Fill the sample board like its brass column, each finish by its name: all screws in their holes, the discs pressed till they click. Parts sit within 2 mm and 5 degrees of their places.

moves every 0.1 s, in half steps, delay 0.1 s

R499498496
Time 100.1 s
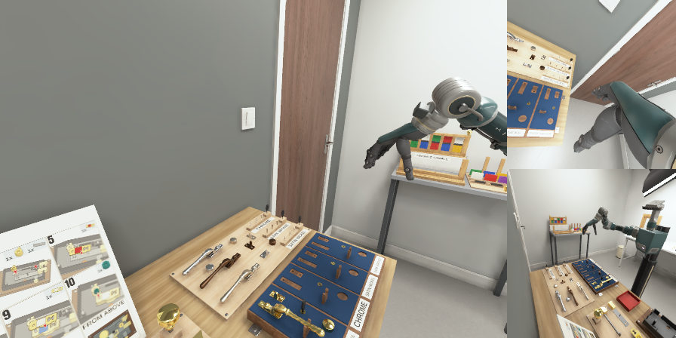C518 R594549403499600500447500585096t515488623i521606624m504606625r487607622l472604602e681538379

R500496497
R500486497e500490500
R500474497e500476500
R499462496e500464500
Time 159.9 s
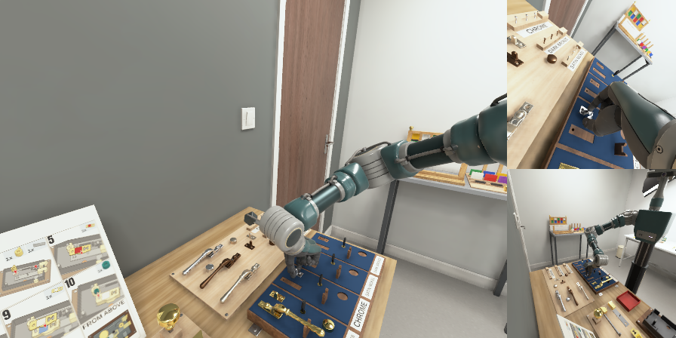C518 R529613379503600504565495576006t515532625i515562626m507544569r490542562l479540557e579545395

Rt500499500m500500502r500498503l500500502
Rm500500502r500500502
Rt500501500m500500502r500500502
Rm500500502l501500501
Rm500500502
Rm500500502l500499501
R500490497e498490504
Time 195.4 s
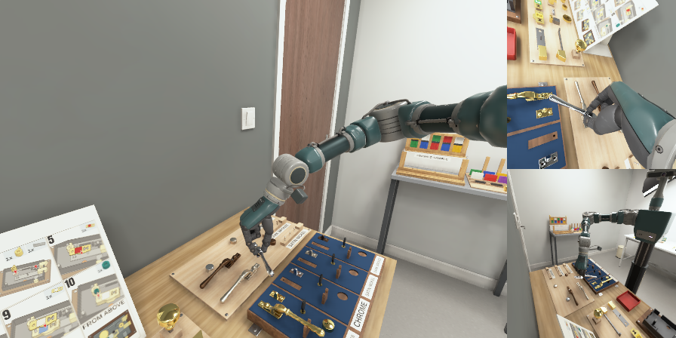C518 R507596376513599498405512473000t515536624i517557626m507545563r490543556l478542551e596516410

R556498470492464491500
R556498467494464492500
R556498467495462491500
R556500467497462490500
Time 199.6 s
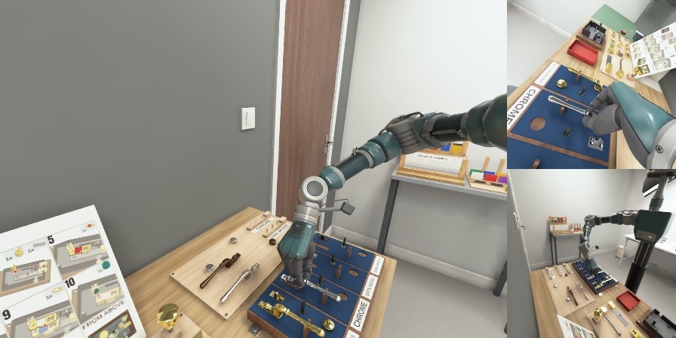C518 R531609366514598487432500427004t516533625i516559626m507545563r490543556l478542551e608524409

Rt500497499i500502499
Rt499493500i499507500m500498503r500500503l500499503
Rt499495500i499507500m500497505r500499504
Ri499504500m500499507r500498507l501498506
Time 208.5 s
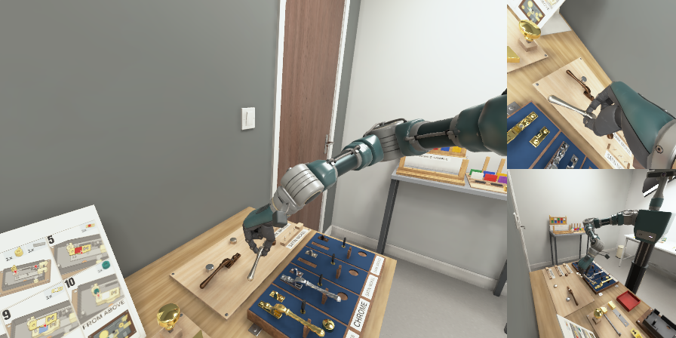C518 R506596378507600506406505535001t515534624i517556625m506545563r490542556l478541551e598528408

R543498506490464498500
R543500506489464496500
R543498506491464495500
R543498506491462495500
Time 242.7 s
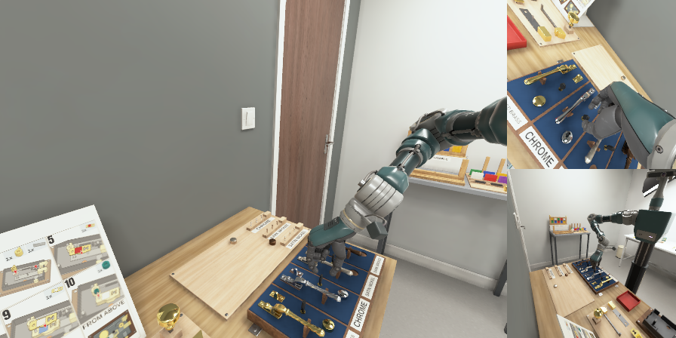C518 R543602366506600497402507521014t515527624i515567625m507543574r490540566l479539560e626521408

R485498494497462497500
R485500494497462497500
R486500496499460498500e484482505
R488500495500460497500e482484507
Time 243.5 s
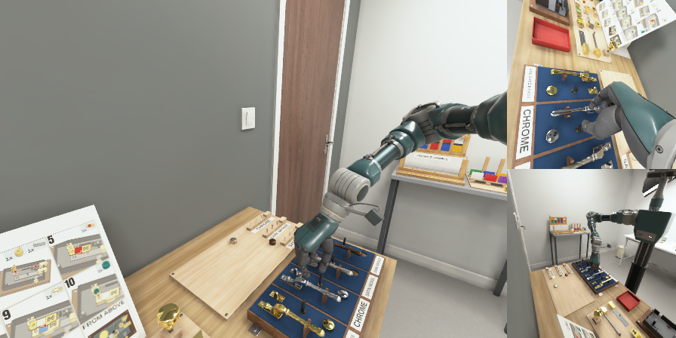C518 R537602365511599501407511464014t515527624i515567625m507543574r490540566l479539560e617517410

R488500495502460499500
R486500493503460497500
R486498493502460496500
R486500493500462497500
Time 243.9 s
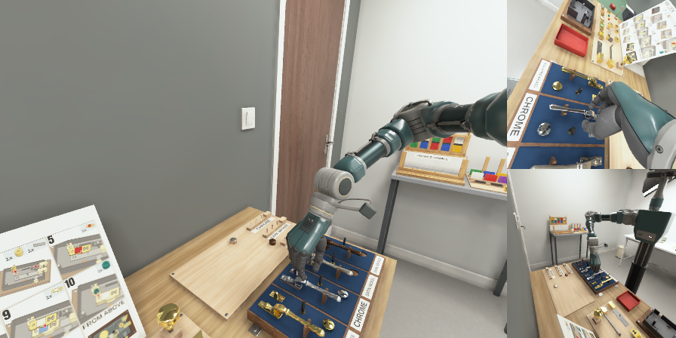C518 R534602365512599506422513439014t515527624i515567625m507543574r490540566l479539560e610516411

R488504495502464499500
R493506495502474499500
hold
R500500497500496500500
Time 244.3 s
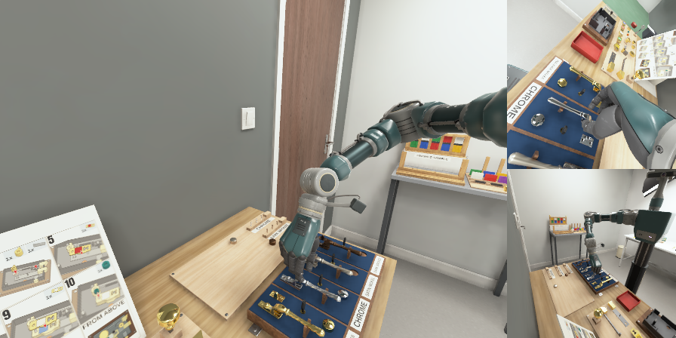C518 R531603365512599509437515424014t515527624i515567625m507543574r490540566l479539560e605517410

hold
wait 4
R503500497
R503502497
hold
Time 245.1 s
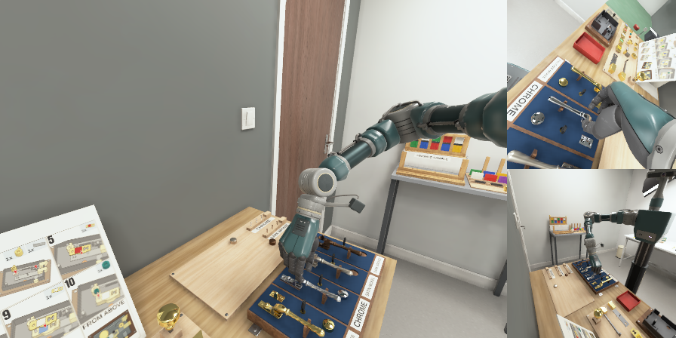C518 R531603365512599509438514423014t515527624i515567625m507543574r490540566l479539560e606517410

hold
hold
R501512494505502496500
R501526494508502494500
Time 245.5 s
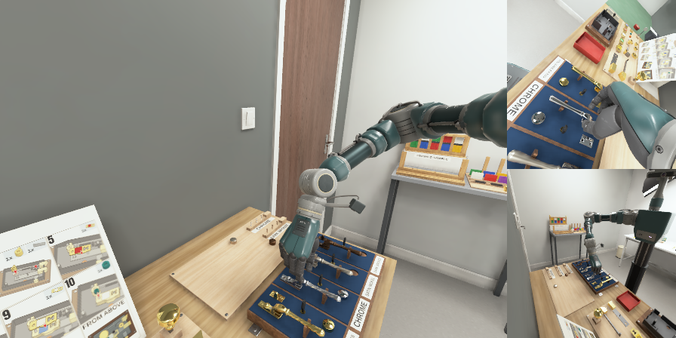C518 R532604365513599510437516424014t515527624i515567625m507543574r490540566l479539560e605517410

R499530496506500495500e477504498
R497522497504500499500
R500512497
hold
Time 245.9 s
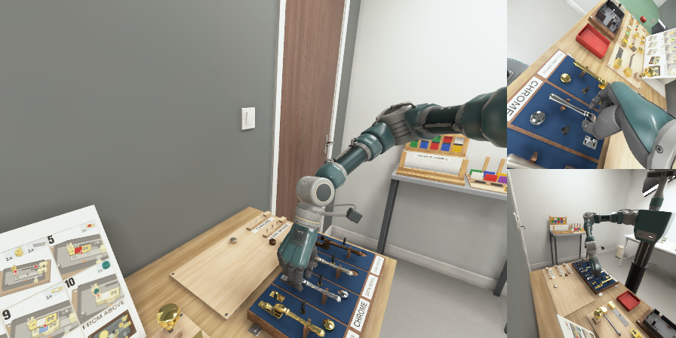C518 R531609364515598513438520424014t515527624i515567625m507543574r490540566l479539560e601518410

hold
R500498497t500503500i500497500
Rt500505500i500495500
Ri500495500
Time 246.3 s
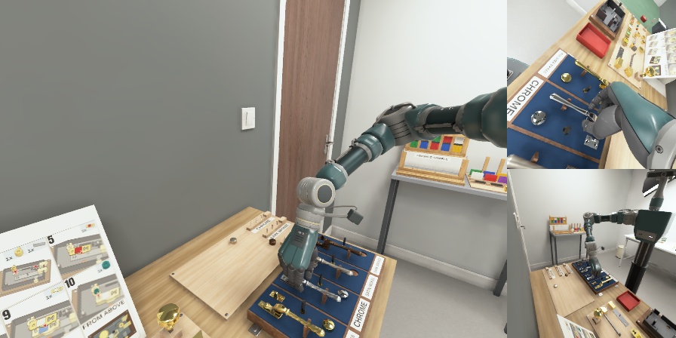C518 R531609364515598513438519424010t515529624i515565625m507543574r490540566l479539560e601518410

Rt500504500i500495500
Rt500504500i501495500
Rt500504500i501495500
Rt500504500i501495500
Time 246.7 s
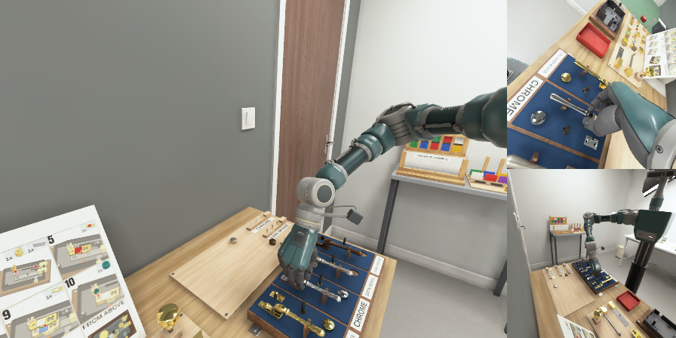C518 R531609365515598513438519424003t515534624i516559626m507543574r490540566l479539560e601518410

Rt500501500i500497500
Rt500505498i500495498m500500499r500500499l500500499
Rt501511496i502490496m500500497r500500497l500500497
Rt501515495i502487495l501500497
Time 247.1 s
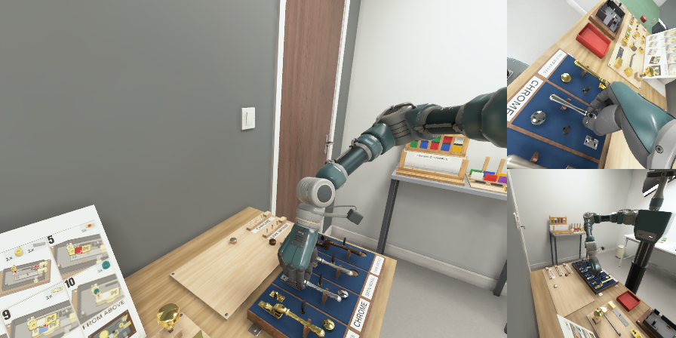C518 R531609365515598513438519424001t515534624i516557625m507543573r490540565l478539558e601518410

Ri502487495m500500497r500500497
Ri502486495m500500497r500500497l501501498
Rt502514495m500500497l501500498
Rt502515495m500500497r500500497l500500498
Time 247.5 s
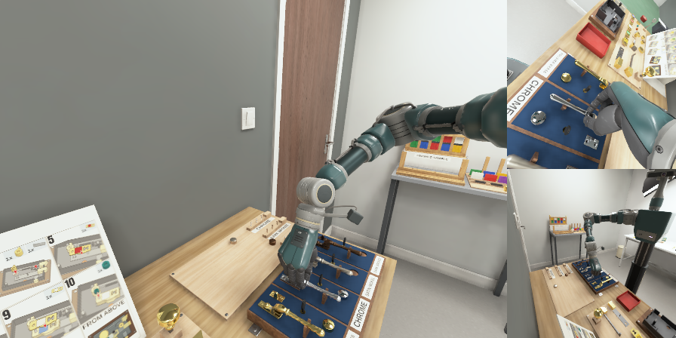C518 R531609364515598513438519424000t515535624i516557625m507544569r490540561l479540555e601518410

R500496497i503485494m500500497r500500497l500500498
R500488497497502497500m500500497l500500498
R497478497495504494500i502485494m500500497r500501497l500501498
R496472498489508486500m500500497l500501498
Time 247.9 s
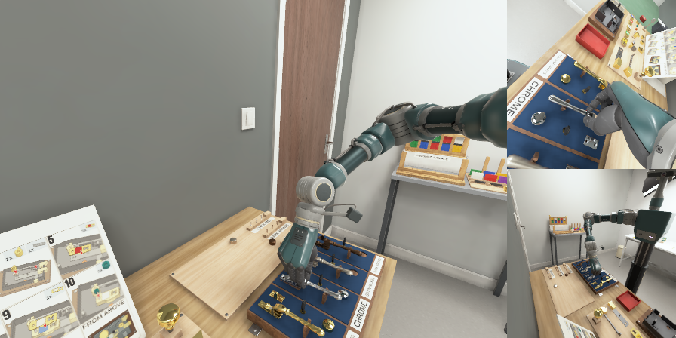C518 R531607364517598511437519425000t515536624i517557625m507544566r490540558l479540553e601518410

R495474497485510481500
R496484498489508486500m500501498r499501499l500501499
R497492497
hold
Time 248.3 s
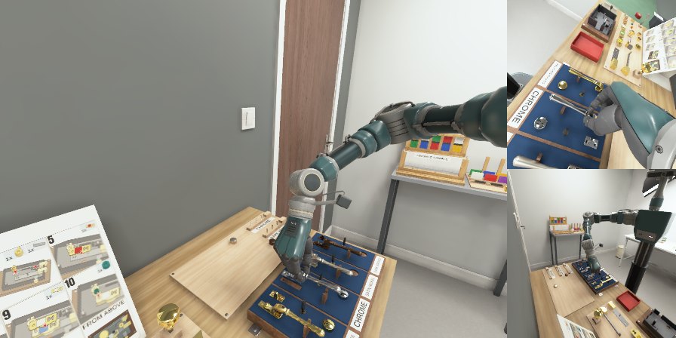C518 R531604364526596502435519427000t515535624i516557625m507545563r490541557l478541551e600517410

Rr500502499
R502500496500500500500
R502508499495504497500
R502514499489506493500
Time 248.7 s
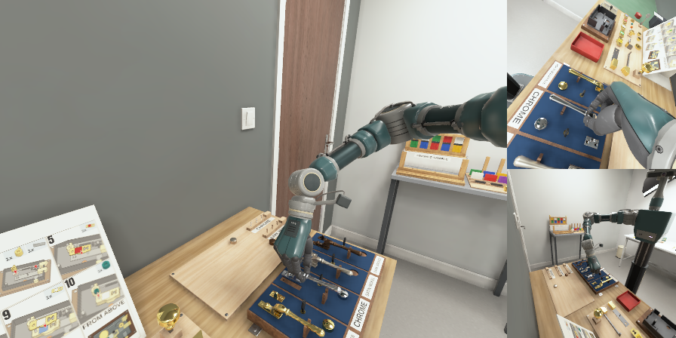C518 R531604364527596500434519427000t515535624i516557625m507545563r490543556l478542551e599518410

R500516500490506490500
R499510498492502491500
R499504496495494494500
R499500496496488498500
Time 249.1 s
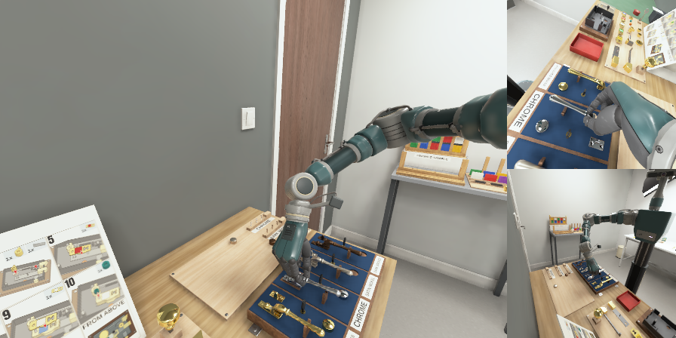C518 R531607364533594494435518426000t515535624i516557625m507545563r490543556l478542551e597520409

R502498499494486502500
R503498503488490507500
R505500506480498514500
R506502511477504516500
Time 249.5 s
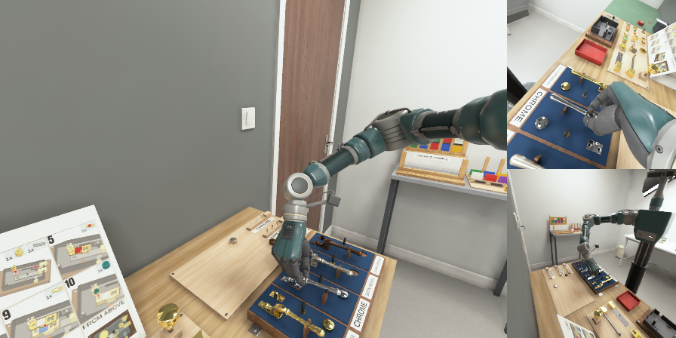C518 R531607365529595488439508421000t516535624i516557625m507545563r490543556l478542551e600523409

R503502510485508513500
R499500506495510509500
R497500500502508506500
R499502496507504505500
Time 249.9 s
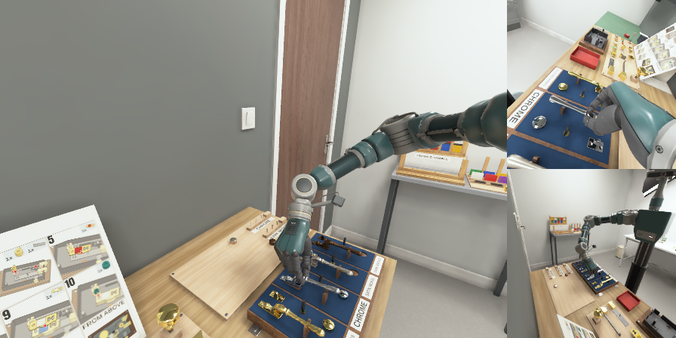C518 R531607366520596480435498424000t516535624i516557625m507545563r490543556l478542551e605525409

R502506496508502506500e507492502
R505506496508502509500
R505506496508500509500
R505506493506500508500
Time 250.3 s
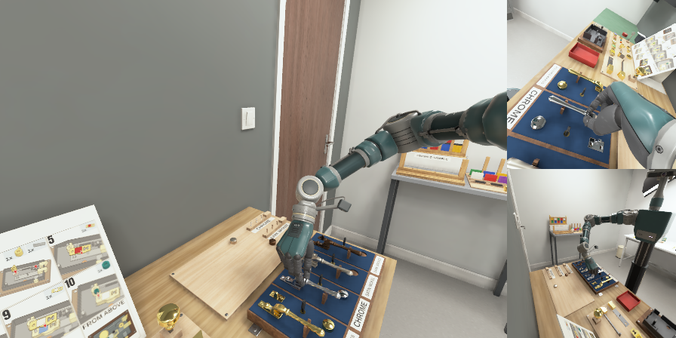C518 R531609366515598485434498425000t516535624i516557625m507545563r490543556l478542551e607523409

R503502495504500505500
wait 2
R500500497t501511497i502489496
Rt500504499i500496499
Rt500499500i500501500
Rt500499500i500501500
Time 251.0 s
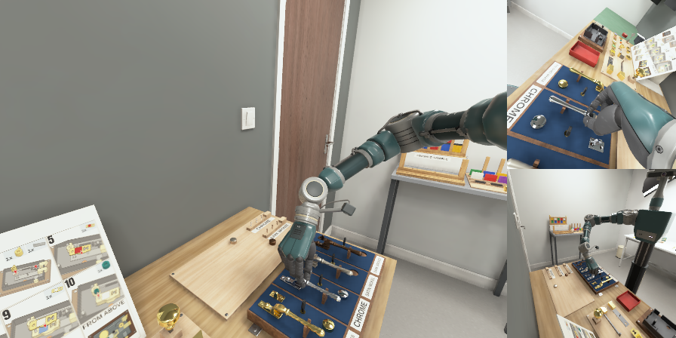C518 R532609365513598487434498425003t515534624i516558626m507545563r490543556l478542551e608523409

Rt500498500i500502500
Rt500498500i500502500
Rt500495500i499507500m500500502r500499501l500499501
Rr500499502l500499504
Rm500499507r500498506l500499503
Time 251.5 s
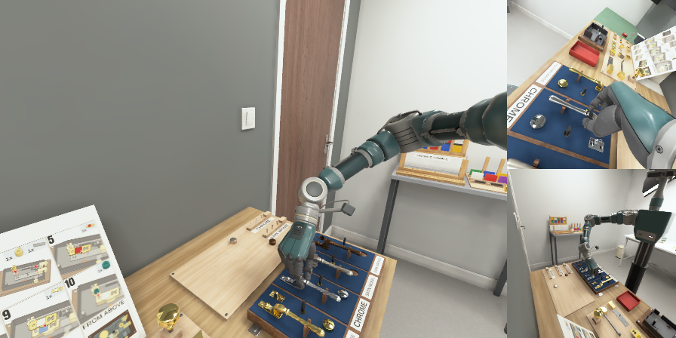C518 R532609365513598487434498425010t515529624i515564626m507545564r490542557l478541552e608523409

Rm500499504r500499504l501499506
Rm500498505r500497504l501499504
Rm500499504r500498503l501499504
Rr500499503l500500502
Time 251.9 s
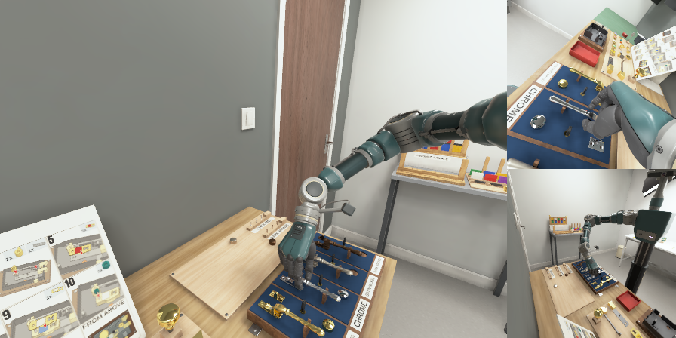C518 R532609365513598487434498425011t515528624i515566626m507542571r490539563l479539558e608523409

hold
Rm499501502r500501502l500500501
R500496497
R502482499
R503468497501504502500
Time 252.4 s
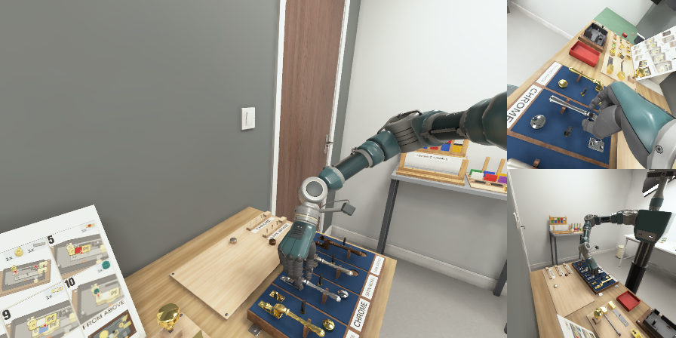C518 R532608365513598486434498425012t515528624i515566626m506543573r490540565l478539560e608523410

R507464496503516500500m500500501r500500501
R513470494503528500500
R516482495503536503500
R519494495503538503500
